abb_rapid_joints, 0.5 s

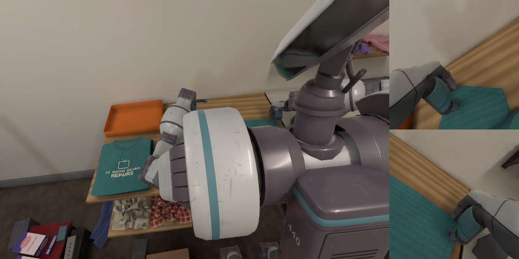R joints 92 58 -109 105 31 -46 78, 691 -287 809, 0 0 -100, 100 1 0, 32, tips 21 32 153, 29 84 155, 6 84 154. L joints 48 23 -28 85 19 -69 25, 821 205 809, 0 0 -100, -100 0 0, 31, tips 21 -32 153, 30 -84 154, 6 -84 154. Torso joints 519. Base. Camera -175 224 1660, 71 -2 -71, -9 -99 -6
T_ROB_R: MoveAbsJ [92.3,57.6,-108.5,105.0,30.7,-46.2,77.7], vmax, fine, tool0;
T_ROB_R: g_MoveTo 31.7;
T_ROB_R: Set_thumb [21.3,32.0,153.1];
T_ROB_R: Set_index [29.5,84.1,154.8];
T_ROB_R: Set_middle [5.6,84.0,154.3];
T_ROB_L: MoveAbsJ [48.3,23.4,-28.3,84.8,18.9,-69.0,25.0], vmax, fine, tool0;
T_ROB_L: g_MoveTo 31.3;
T_ROB_L: Set_thumb [21.1,-32.4,152.9];
T_ROB_L: Set_index [29.7,-83.8,154.5];
T_ROB_L: Set_middle [5.9,-84.3,154.4];
Set_torso [518.7];
Set_base [0.0,0.0,0.0];

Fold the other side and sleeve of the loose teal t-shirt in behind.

T_ROB_R: MoveAbsJ [91.8,57.4,-108.4,104.6,30.3,-46.0,78.0], vmax, fine, tool0;
T_ROB_R: Set_thumb [21.5,32.1,153.2];
T_ROB_R: Set_index [29.5,84.6,154.3];
T_ROB_R: Set_middle [5.5,83.9,153.9];
T_ROB_L: MoveAbsJ [48.1,23.3,-28.3,84.5,18.7,-68.6,25.0], vmax, fine, tool0;
T_ROB_L: g_MoveTo 31.7;
T_ROB_L: Set_thumb [21.2,-32.0,153.0];
T_ROB_L: Set_index [29.7,-84.0,154.5];
T_ROB_L: Set_middle [5.9,-84.3,153.9];
Set_base [0.0,0.1,0.0];
